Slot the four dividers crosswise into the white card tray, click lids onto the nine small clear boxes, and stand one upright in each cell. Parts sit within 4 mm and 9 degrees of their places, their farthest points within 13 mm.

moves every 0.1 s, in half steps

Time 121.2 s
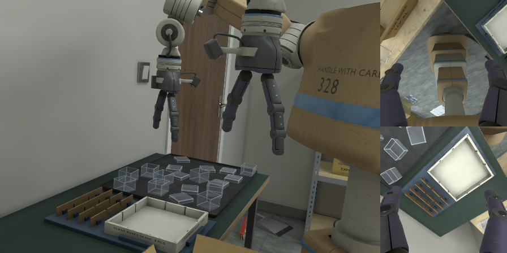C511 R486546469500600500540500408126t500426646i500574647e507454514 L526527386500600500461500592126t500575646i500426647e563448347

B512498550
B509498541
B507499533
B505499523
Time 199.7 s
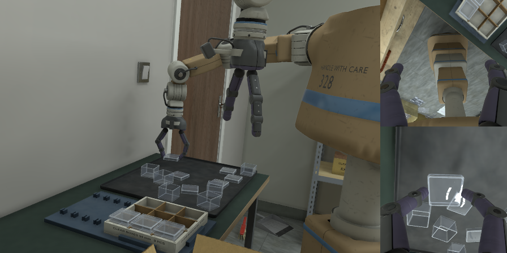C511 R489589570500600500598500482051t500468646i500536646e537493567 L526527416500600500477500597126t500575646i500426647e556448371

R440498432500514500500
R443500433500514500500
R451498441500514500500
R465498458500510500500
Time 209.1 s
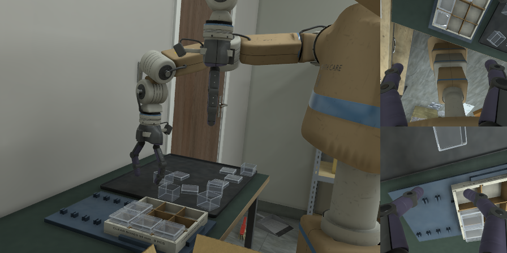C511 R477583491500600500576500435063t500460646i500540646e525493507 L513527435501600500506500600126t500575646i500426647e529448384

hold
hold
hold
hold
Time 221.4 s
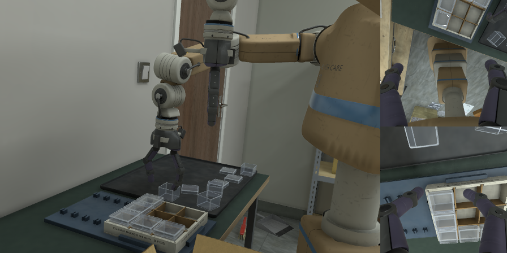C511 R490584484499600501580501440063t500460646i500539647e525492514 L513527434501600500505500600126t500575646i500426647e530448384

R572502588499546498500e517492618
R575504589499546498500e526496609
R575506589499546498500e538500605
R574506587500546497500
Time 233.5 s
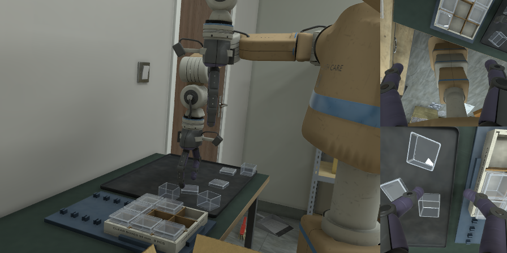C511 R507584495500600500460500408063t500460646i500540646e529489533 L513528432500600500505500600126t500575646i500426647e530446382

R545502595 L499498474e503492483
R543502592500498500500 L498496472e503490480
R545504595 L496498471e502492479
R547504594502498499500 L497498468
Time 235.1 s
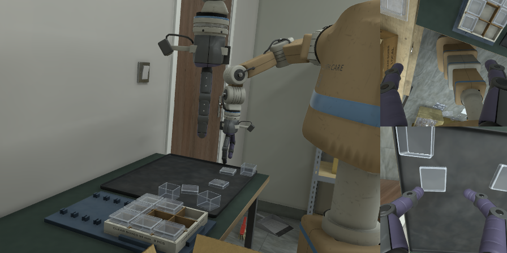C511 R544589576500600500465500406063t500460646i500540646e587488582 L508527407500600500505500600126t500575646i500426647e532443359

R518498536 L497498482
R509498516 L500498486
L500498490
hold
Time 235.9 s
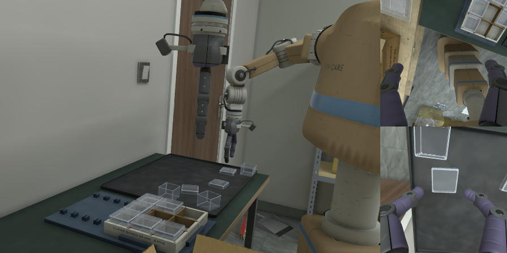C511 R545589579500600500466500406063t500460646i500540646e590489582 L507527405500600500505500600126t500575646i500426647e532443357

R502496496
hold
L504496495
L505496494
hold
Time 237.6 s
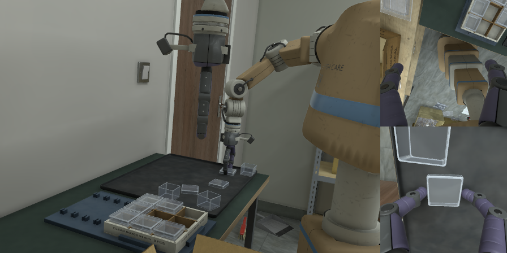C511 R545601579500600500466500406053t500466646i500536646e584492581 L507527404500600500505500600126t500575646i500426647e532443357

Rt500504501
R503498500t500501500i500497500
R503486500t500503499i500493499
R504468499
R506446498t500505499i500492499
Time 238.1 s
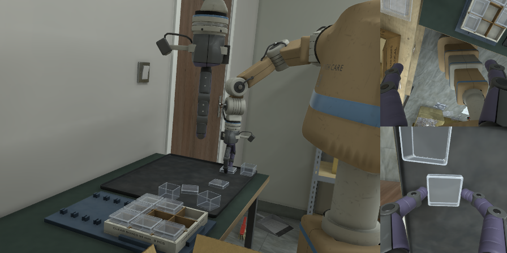C511 R546598579500600500466500406051t500467646i500535646e586491582 L507527404501600500505500600126t500575646i500426647e532443357

R512438496
R531454495500504500500
R555476495500508500500
R570492495500508500500
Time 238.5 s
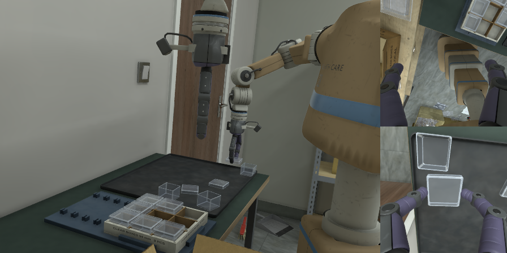C511 R552589579499600500463500407051t500467646i500534646e597489583 L507527404501600500505500600126t500575646i500426647e532443357

R574498494499508498500
R558500496500506500500
R535498497500504500500
R518498497
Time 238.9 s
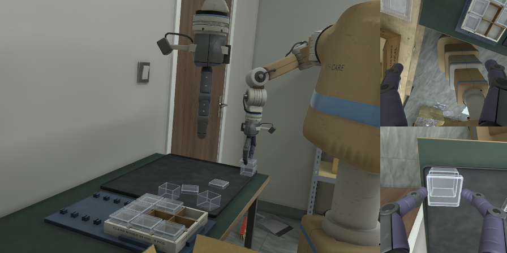C511 R564590578499600500459500409051t500467646i500534646e608489582 L508527404500600500505500600126t500575646i500426647e532443357

hold
hold
hold
hold
hold
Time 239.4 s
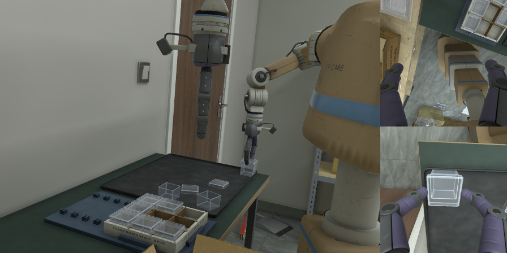C511 R564590578500600500459500409051t500467646i500534646e609489582 L507527404500600500505500600126t500575646i500426647e532443357

hold
R500496497
hold
R500494497
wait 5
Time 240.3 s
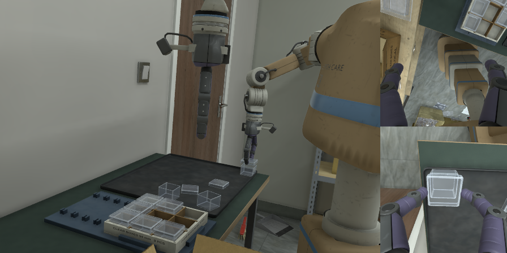C511 R564589578500600500459500409051t500467646i500534646e609489582 L507527404500600500505500600126t500575646i500426647e532443357

R502508499t500510498i500485497
R502518499t500518495i500474493
R502522499t500523493i500467489
R503522498
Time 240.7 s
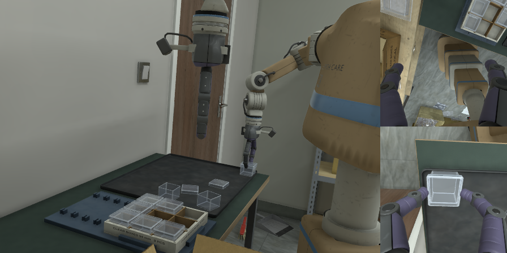C511 R564594578500600500459500409049t500468645i500533646e606489582 L507527404500600500505500600126t500575646i500426647e532443357

R503520498t500523493i500467489
R503518500
R504516499
R504510499
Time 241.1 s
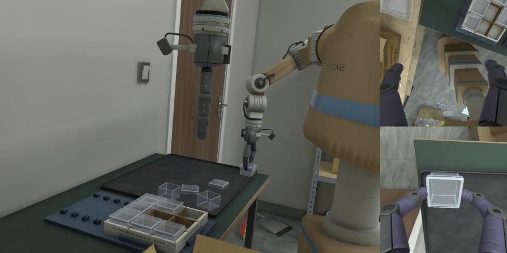C511 R564595578499600500459500409048t500469645i500533645e605489583 L508527404500600500505500600126t500575646i500426647e532443357

R504496499
R503476498
R503448498
R503426498
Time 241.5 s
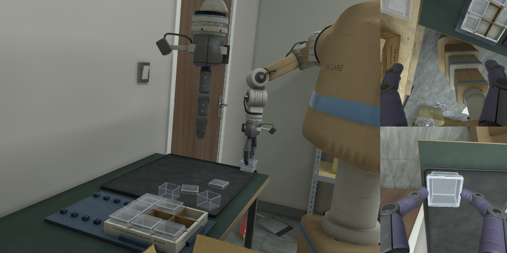C511 R564588578500600500459500409048t500469645i500533646e608489582 L507527405501600500505500600126t500575646i500426647e532443357

R502434496
R502456496
R500478497
R502492499
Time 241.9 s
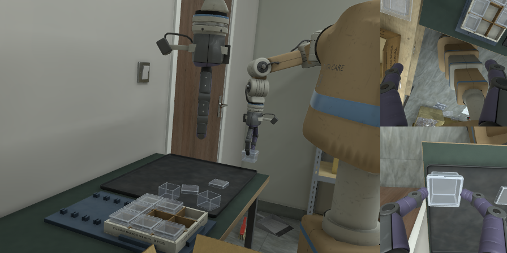C511 R564581578500600500459500409048t500469645i500533646e612488582 L507527404501600500505500600126t500575646i500426647e532443357

hold
hold
R494490482
R483484463
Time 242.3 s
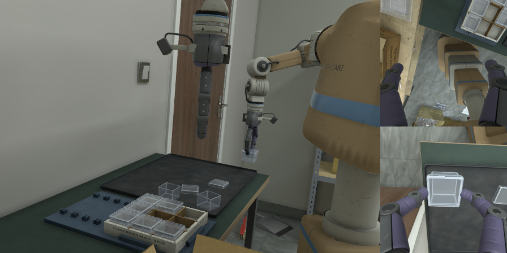C511 R563580575500600500459500409048t500469645i500533646e612488582 L507527404500600500505500600126t500575646i500426647e532443357

R468488434
R458494410
R452498397
R452498397
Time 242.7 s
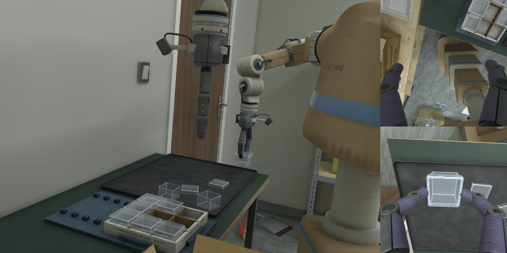C511 R554579557500600501459500409048t500469645i500533646e597488583 L507527404501600500505500600126t500575646i500426647e532443357

R452498394
R455496395
R454498398e372500458
R453498396e374494447
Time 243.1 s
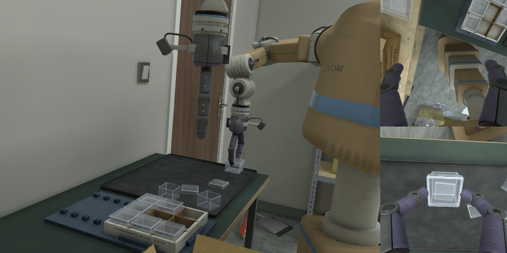C511 R543579535500600501459501409048t500469645i500533646e570489577 L507527404500600500505500600126t500575646i500426647e533443357

R453496396e376486429
R455498395e384478420
R453498399
R453496396
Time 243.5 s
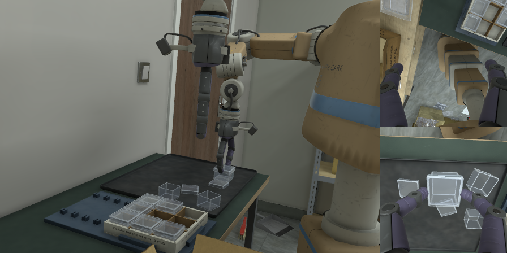C511 R532579513500600501459501409048t500469645i500533646e545486560 L507527404500600500505500600126t500575646i500426647e532443357

R454496398
R455498395e434494397
R454498398e446484396
R453496399e457490398
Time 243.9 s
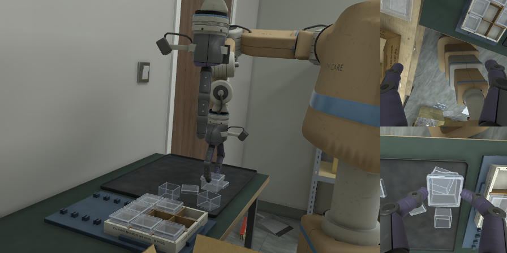C511 R522580490500600501459501409048t500469645i500533646e531485538 L507527404500600500505500600126t500575646i500426647e532443357

R454496398
R455498399
R457498405 L503496500
R458498410
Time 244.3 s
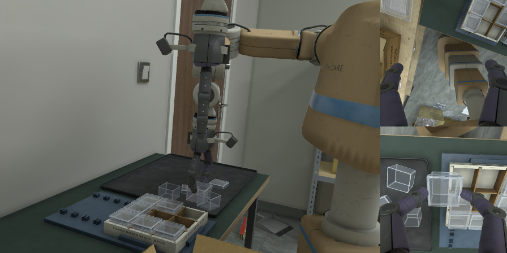C511 R512580469501600501459501409048t500469645i500533646e525486516 L507527404500600500505500600126t500575646i500426647e533443357

R470498433
R483498458
R493498483
hold
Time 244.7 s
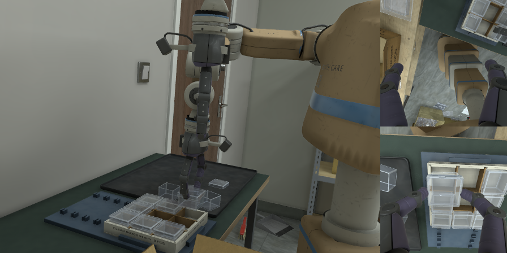C511 R508580461500600501459501409048t500469645i500533646e525487505 L507527404500600500505500600126t500575646i500426647e533443357

hold
hold
R503496500
hold
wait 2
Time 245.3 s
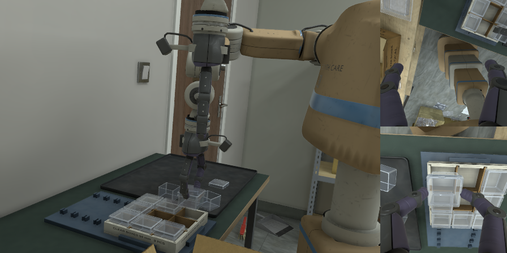C511 R508580461500600500459500409048t500469645i500533646e525487505 L507527404501600500505500600126t500575646i500426647e533443357

R503498505
hold
R502498503500502500500
hold
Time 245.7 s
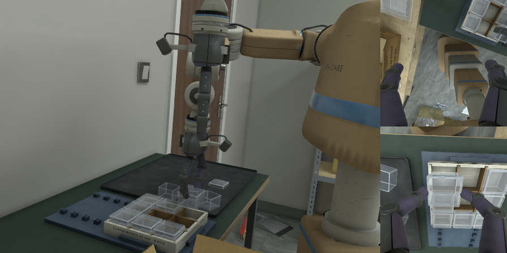C511 R508580461500600500458500409048t500469645i500533646e525487506 L507527404501600500505500600126t500575646i500426647e533443357

hold
R506512501
R506528501500498500500
R503540500
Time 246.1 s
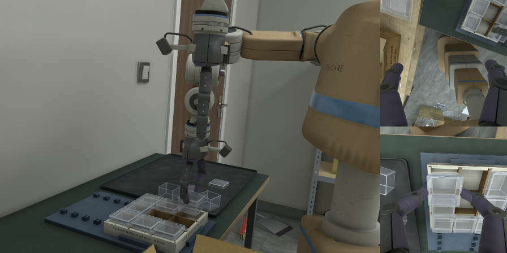C511 R508584461500600500459500409048t500469645i500533646e525489505 L507527404500600500505500600126t500575646i500426647e533443357

R503544500e502526486
R503536500
R504524502t500517496i500474493
Rt500506499i500491499
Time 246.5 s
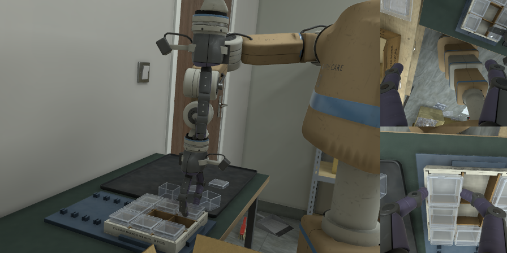C511 R508592461500600501459501409049t500468645i500533646e525493503 L507527404500600500505500600126t500575646i500426647e533443357

Rt500499500i500501500
R501494502t500497500i500503500
R501492502t500495500i500505500
R503476500t500493500i500505500
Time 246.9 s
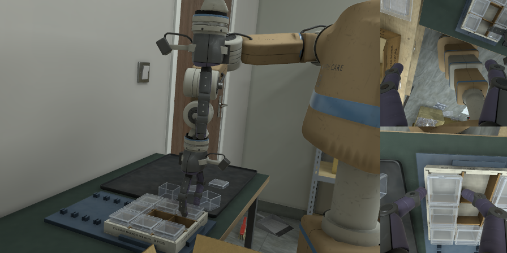C511 R508591461500600500459500409057t500464645i500537646e525493504 L507527404501600500505500600126t500575646i500426647e533443357

R505460507500498500500t500495500i500503500
R512460531501486502500
R521474557501470502500i500500501
R526488582501456504500t500500501
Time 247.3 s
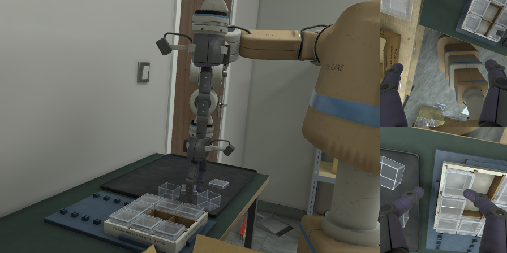C511 R511584470498600501473500404063t500460645i500540646e525488512 L507527404501600500505500600126t500575646i500426647e532443357

R532500600501446504500e508480590
R538504608501442504500
R539506610501442504500
R538506608501442504500
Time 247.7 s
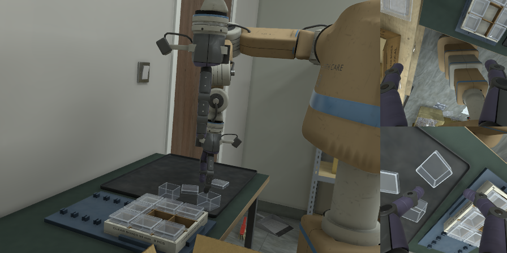C511 R518585493494600499516500401063t500460646i500540647e529484534 L507527404501600500505500600126t500575646i500426647e532443357

R535506608501442504500
R536506607498442504500e567506615 Le498502504
R538506605498442504500e586520618
R538506608498442504500e602522609
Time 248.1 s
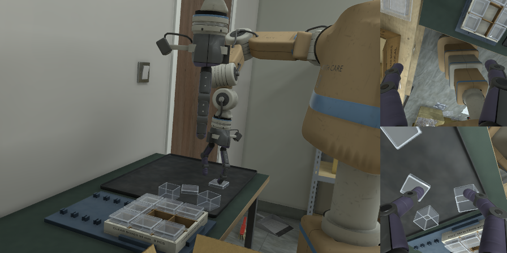C511 R526587516492600494556500417063t500460646i500540647e544486559 L507527404501600500505500600126t500575646i500426647e533443357

R535504608498442504500e610518593
R534504606498442504500e613510579
R532504597498446504500e597506554
R524504571500460503500
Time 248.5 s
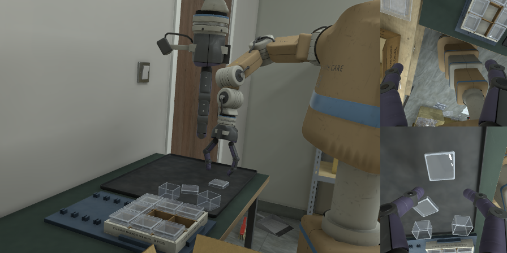C511 R533589538493599488584500446063t500460646i500539647e568488576 L507527404501600500505500600126t500575646i500426647e533443357

R514500544500474503500
R508498519500488500500
hold
hold
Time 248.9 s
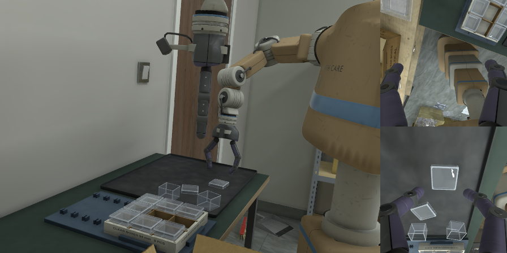C511 R534589542493599487588500453063t500460646i500539647e573488579 L507527404501600500505500600126t500575646i500426647e533443357

hold
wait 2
R499496496
hold
R502496496
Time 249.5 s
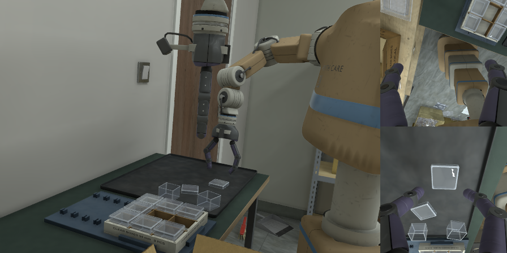C511 R533589541493599488588500453063t500460646i500539647e573488578 L507527404500600500505500600126t500575646i500426647e533443357

hold
hold
R502512499
R502528499500498500500
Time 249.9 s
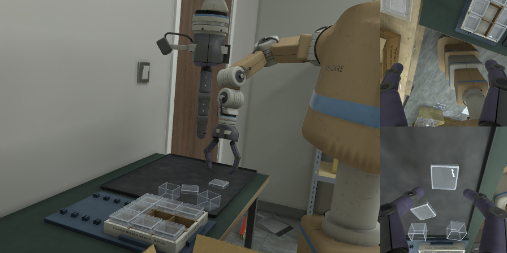C511 R533590541493599487588500453063t500460646i500539647e572489578 L507527404500600500505500600126t500575646i500426647e533443357

R504538499e487526492
R504540499
R502534499
R502526499501500502500t500505500i500495500
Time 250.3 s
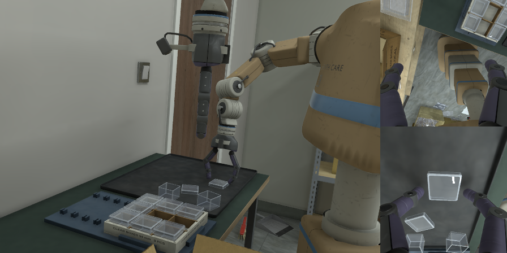C511 R534599542494599487589500454063t500460646i500539647e570493577 L507527404500600500505500600126t500575646i500426647e532443357

R503514498
R503506498t500505500i500495500
Rt500505500i500495500
Rt500505500
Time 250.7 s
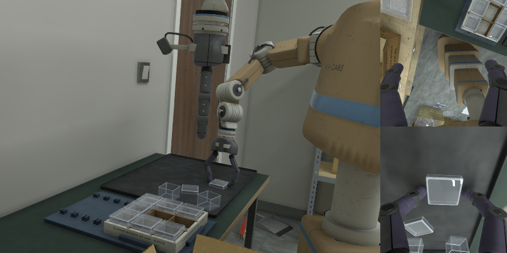C511 R534601541494599488589500454056t500465646i500537647e569494577 L507527404500600500505500600126t500575646i500426647e532443357

Rt500506500
R500498500t500506500i500495500
R502482499t500501499i500499500
R502464496t500504499i500494499
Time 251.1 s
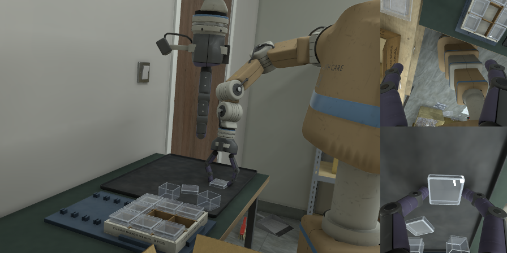C511 R534600542494599488589500454052t500468647i500537647e570494577 L507527404501600500505500600126t500575646i500426647e532443357

R500444490i500492499
R497436482500502500500t500505499
R489456454500508500500t500505499
R484480426500512500500
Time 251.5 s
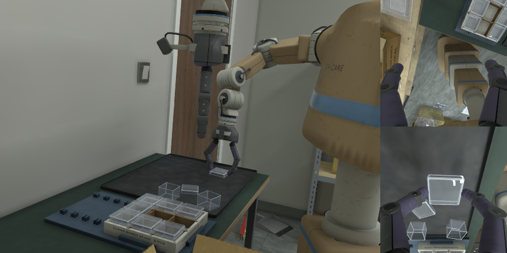C511 R532589537492599488587501451051t500468646i500536647e570490577 L508527404500600500505500600126t500575646i500426647e533443357

R478494407500512500500
R477498399499514498500e408504443
R478500396499514498500
R476498397500516500500
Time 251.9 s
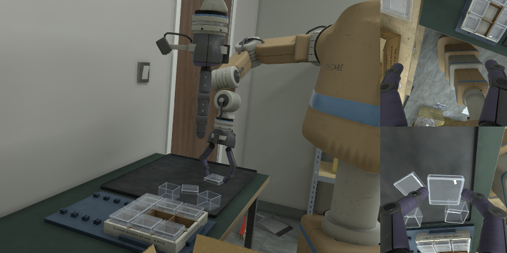C511 R527589516492599489582500443051t500468646i500536647e551492566 L507527404500600500505500600126t500575646i500426647e532443357

R478498403500514500500
R482500412500512500500
R487498430498510501500
R493498459498506501500
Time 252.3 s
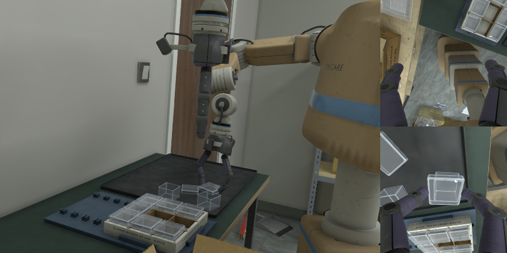C511 R523589498491599490576500435051t500468646i500536647e538494551 L507527404500600500505500600126t500575646i500426647e532443357

R496498481
hold
R503496500
hold
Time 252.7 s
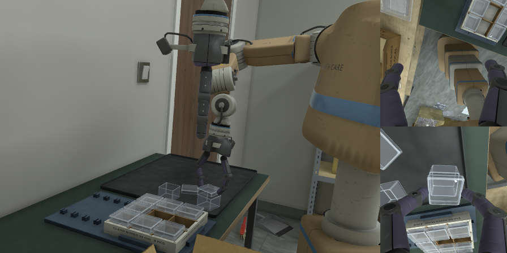C511 R522589495491599489576500434051t500468646i500536647e537495549 L507527404500600500505500600126t500575646i500426647e532443357

hold
hold
hold
hold
R503498500
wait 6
R501504502501502502500
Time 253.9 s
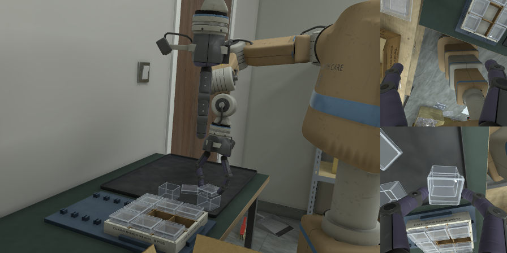C511 R522589495491599489575500434051t500468646i500536647e537495550 L507527404500600500505500600126t500575646i500426647e532443357

R500512503
R501514502
R502514499
R502512499
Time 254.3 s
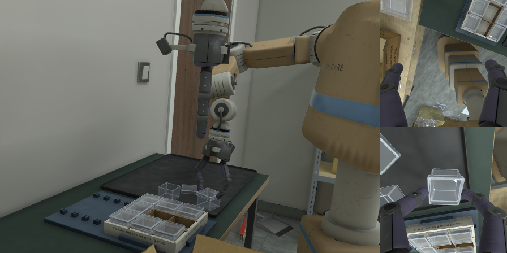C511 R522593496490599490575500434051t500468646i500536647e537497549 L507527404500600500505500600126t500575646i500426647e532443357

R502510499
R502504499500500500500
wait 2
Rt500510498i500485497
Rt500518495i500474493
Rt500523493i500466489
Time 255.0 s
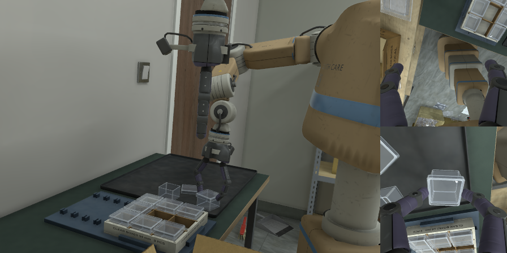C511 R522594496490599489575500434048t500470646i500535646e538498549 L507527404501600500505500600126t500575646i500426647e532443357

hold
Rt500523493
hold
R504506499
R504512499
R504516499
R503518500
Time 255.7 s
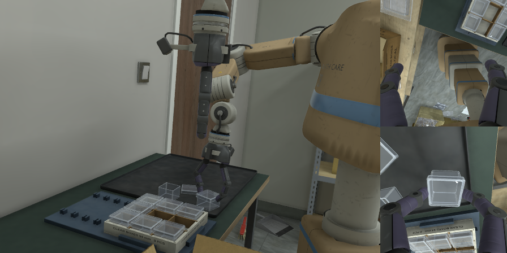C511 R522595496490599489575501434048t500470646i500534645e538499549 L507527404500600500505500600126t500575646i500426647e532443357

R503518500
R504514499
R504498499
R504478499e494480499
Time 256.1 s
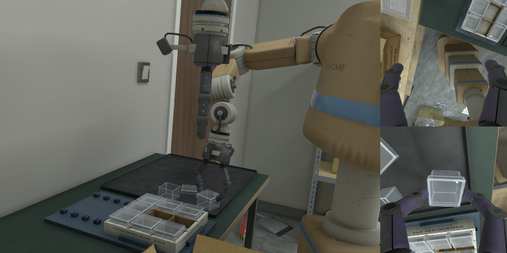C511 R522595496490599489575500434048t500470645i500535645e538499549 L507527404501600500505500600126t500575646i500426647e532443357

R504450499
R503428498
R503436498
R502458499
